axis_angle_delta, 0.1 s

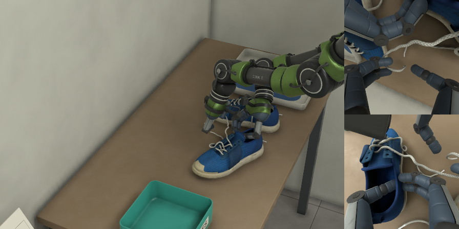R 498 37 53, 37 55 -75, 82 -57 -1, 1, tips 0 -13 126, 12 3 128, -12 7 130. L 589 11 69, 18 -41 -89, 16 91 -39, 34, tips 0 26 129, 12 -25 131, -12 -26 131. Base. Camera 23 1438 1213, 37 -72 -59, -89 -45 -1

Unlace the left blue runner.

right position: -0.1 -0.1 -0.6; rotation: -0.26 -0.96 -0.12 0.6; gripper: 0.0; thumb: 0.0 1.3 -0.8; index: 0.0 -0.7 -0.5; middle: 0.0 -1.1 -0.6
left position: -0.3 0.0 0.9; rotation: 0.05 1.00 0.05 0.1; gripper: 3.4; thumb: 0.0 0.1 0.0; index: 0.0 -0.1 0.0; middle: 0.0 0.0 0.0
base: 0.0 0.0 0.0
